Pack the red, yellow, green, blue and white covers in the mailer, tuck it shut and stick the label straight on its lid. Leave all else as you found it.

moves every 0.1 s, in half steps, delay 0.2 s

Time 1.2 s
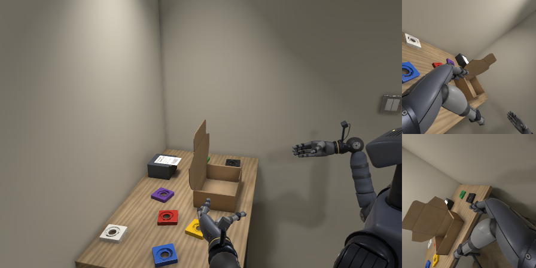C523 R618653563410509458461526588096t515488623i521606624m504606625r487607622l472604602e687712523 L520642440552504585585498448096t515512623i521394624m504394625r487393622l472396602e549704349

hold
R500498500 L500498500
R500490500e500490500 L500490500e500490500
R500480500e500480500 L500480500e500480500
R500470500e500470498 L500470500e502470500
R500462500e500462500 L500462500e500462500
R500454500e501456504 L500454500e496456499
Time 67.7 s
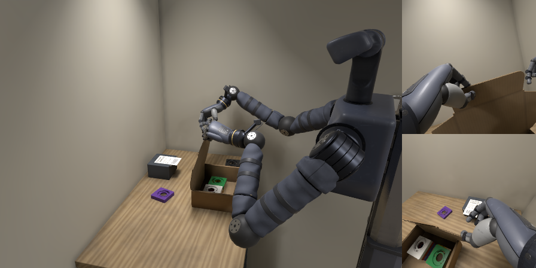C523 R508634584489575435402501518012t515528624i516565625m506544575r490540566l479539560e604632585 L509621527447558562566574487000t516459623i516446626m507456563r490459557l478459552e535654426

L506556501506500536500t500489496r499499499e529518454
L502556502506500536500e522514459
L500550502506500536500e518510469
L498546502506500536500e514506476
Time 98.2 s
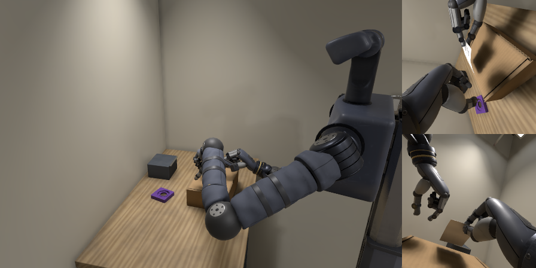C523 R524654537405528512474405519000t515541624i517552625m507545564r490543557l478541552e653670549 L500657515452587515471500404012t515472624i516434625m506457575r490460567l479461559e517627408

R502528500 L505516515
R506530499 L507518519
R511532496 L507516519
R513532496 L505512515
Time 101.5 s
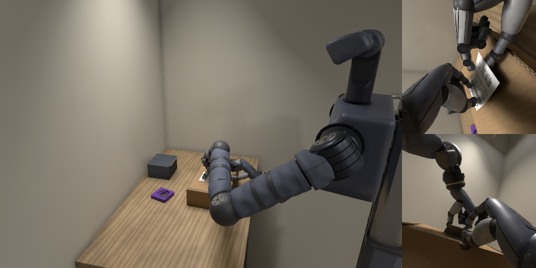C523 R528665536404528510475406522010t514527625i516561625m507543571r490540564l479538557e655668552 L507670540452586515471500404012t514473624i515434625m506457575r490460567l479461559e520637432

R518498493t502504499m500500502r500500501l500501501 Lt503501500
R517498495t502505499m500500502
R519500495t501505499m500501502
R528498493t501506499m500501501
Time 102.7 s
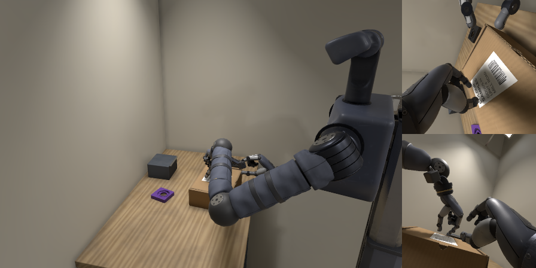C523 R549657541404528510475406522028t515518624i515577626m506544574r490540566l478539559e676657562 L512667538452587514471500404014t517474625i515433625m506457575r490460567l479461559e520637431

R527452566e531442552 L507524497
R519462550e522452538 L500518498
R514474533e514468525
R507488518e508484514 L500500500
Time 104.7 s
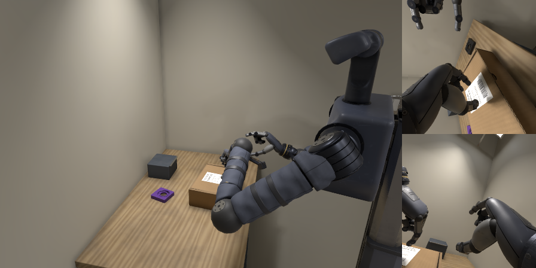C523 R557644559404528510475406523051t515502624i515591626m506544574r490540566l478539559e684643575 L529659528452587515471500404034t515486625i515419626m506457575r490460567l479461559e520637425

L530430434
L524446447
L517464464
L509482481
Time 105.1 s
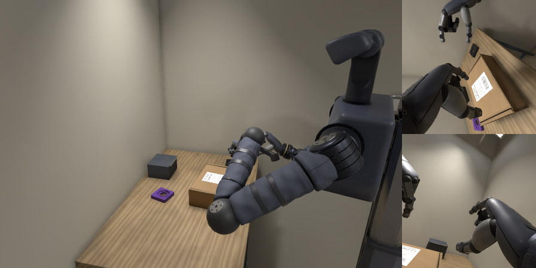C523 R557644559404528510475406522051t515502624i515591626m506544574r490540566l478539559e684643575 L535644514452586515471501404051t515498625i515408626m506457575r490460567l479461559e517631418

L503494494
hold
hold
hold
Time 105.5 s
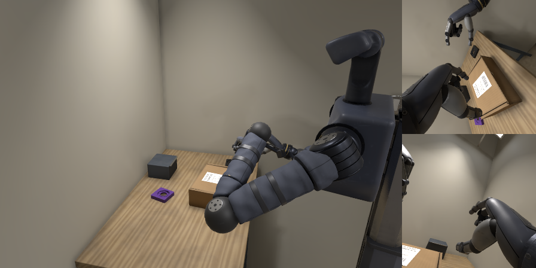C523 R557644559404528510475406522051t515502624i515591626m506544574r490540566l478539559e684643575 L537641510452587514471500404051t515498625i515408626m506457575r490460567l479461559e516630417

hold
hold
hold
hold
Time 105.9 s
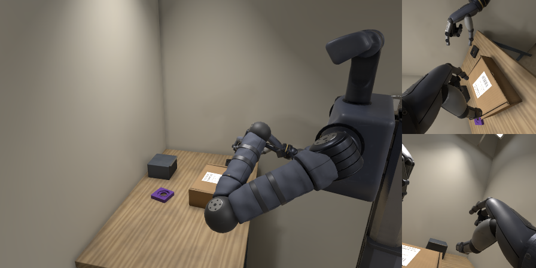C523 R557644559404528510475406522051t515502624i515591626m506544574r490540566l478539559e684643575 L537641510452587514471500404051t515498625i515408626m506457575r490460567l479461559e516630417

hold
hold
hold
hold
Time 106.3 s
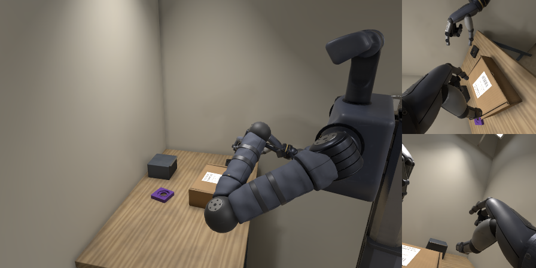C523 R557644559404528510475406522051t515502624i515591626m506544574r490540566l478539559e684643575 L537641510452587514471500404051t515498625i515408626m506457575r490460567l479461559e516630418

done
